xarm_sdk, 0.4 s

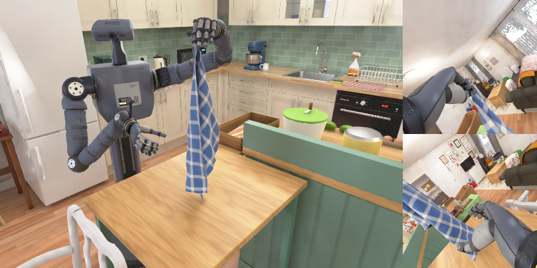R 510 -14 252, 65 71 -26, 74 -67 0, 80, tips 15 -1 124, 21 94 125, 4 94 125, -12 95 121, -28 95 107. L 641 86 601, 57 -55 -61, -36 50 -79, 0, tips 10 -50 122, 22 -45 124, 4 -55 128, -13 -47 121, -28 -49 109. Base. Camera 1395 -362 679, -78 48 -40, 53 85 -2
right.set_servo_cartesian([510.3, -13.8, 252.3, -179.6, -74.7, 47.3])
right.set_gripper_position(709)
right.move_thumb(14.9, -1.0, 124.1)
right.move_index(21.2, 94.0, 125.4)
right.move_middle(3.8, 94.2, 125.2)
right.move_ring(-12.3, 95.2, 121.3)
right.move_little(-28.0, 95.2, 107.0)
left.set_servo_cartesian([640.7, 86.5, 601.3, -127.9, 4.8, -138.0])
left.set_gripper_position(0)
left.move_thumb(9.8, -50.2, 121.8)
left.move_index(22.2, -45.3, 123.9)
left.move_middle(4.0, -55.2, 127.9)
left.move_ring(-12.8, -46.7, 121.4)
left.move_little(-28.0, -49.1, 109.3)
base.move(0.0, 0.0, 0.0)

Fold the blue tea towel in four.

right.set_servo_cartesian([521.9, 44.7, 229.5, -179.9, -68.9, 35.2])
right.set_gripper_position(706)
right.move_thumb(15.0, -0.9, 124.1)
right.move_index(21.1, 94.4, 125.8)
right.move_middle(3.9, 93.8, 125.1)
right.move_ring(-12.3, 95.3, 121.1)
right.move_little(-28.0, 95.4, 107.1)
left.set_servo_cartesian([641.0, 86.1, 601.2, -127.9, 4.8, -138.0])
left.move_thumb(17.8, -71.8, 110.7)
left.move_index(18.7, -32.8, 117.5)
left.move_middle(4.7, -42.1, 121.4)
left.move_ring(-12.8, -47.1, 121.6)
left.move_little(-27.9, -49.8, 109.3)
